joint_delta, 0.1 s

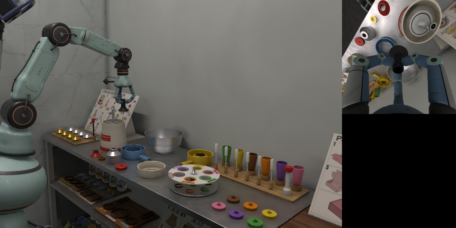R joints 3 14 88 0 69 -18, 484 -28 264, 0 -1 -100, 97 25 0, 18, tips 0 -19 131, 15 6 131, -15 6 131. Torso joints 214. Base. Camera -517 -1433 567, 68 71 -20, 72 -69 1

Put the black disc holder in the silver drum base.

R445491478494533556485t500506497i493496495m506495496 B500500500
